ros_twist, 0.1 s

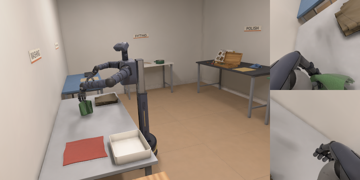R 500 -247 222, -1 0 -100, 100 0 -1, 65, tips 15 7 124, 21 87 125, 4 87 125, -13 87 121, -28 90 109. L 548 234 161, 0 0 -100, -38 92 0, 5, tips 16 -30 125, 23 -51 126, 7 -50 126, -13 -48 121, -28 -49 109. Base. Camera 279 2251 835, -13 -95 -29, -98 16 -8

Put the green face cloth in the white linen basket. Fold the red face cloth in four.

right_twist: {linear: {x: 0.000, y: 0.000, z: 0.000}, angular: {x: 0.00, y: 0.00, z: 0.00}}
right_gripper: {position: 0.065}
right_thumb: {thumb_x: 0.000, thumb_y: 0.000, thumb_z: 0.000}
right_index: {index_x: 0.000, index_y: 0.000, index_z: 0.000}
right_middle: {middle_x: 0.000, middle_y: 0.000, middle_z: 0.000}
right_ring: {ring_x: 0.000, ring_y: 0.000, ring_z: 0.000}
right_little: {little_x: 0.000, little_y: 0.000, little_z: 0.000}
left_twist: {linear: {x: -0.015, y: -0.004, z: 0.084}, angular: {x: 0.00, y: 0.00, z: 0.00}}
left_gripper: {position: 0.000}
left_thumb: {thumb_x: 0.000, thumb_y: 0.000, thumb_z: 0.000}
left_index: {index_x: 0.000, index_y: 0.000, index_z: 0.000}
left_middle: {middle_x: 0.000, middle_y: 0.000, middle_z: 0.000}
left_ring: {ring_x: 0.000, ring_y: 0.000, ring_z: 0.000}
left_little: {little_x: 0.000, little_y: 0.000, little_z: 0.000}
cmd_vel: {linear: {x: 0.000, y: 0.000}, angular: {z: 0.00}}
